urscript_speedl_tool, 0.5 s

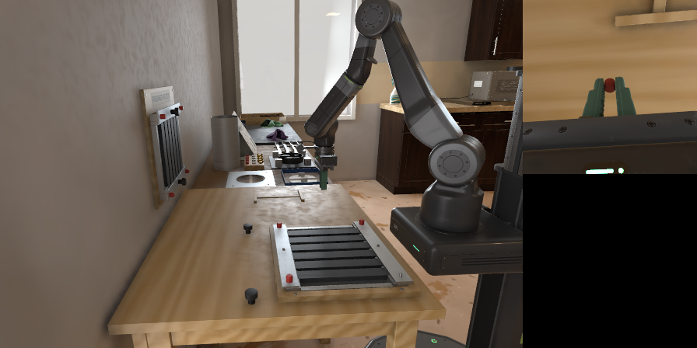R 217 395 1149, 0 100 0, -3 0 100, 14. Base. Camera 464, -1 29 96, 100 3 0

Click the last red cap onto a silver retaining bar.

speedl(in_tool([-0.034, -0.279, 0.003, 0.00, 0.00, 0.00]), a=5)
rq_move(255)
set_base([0.000, 0.000, 0.000])
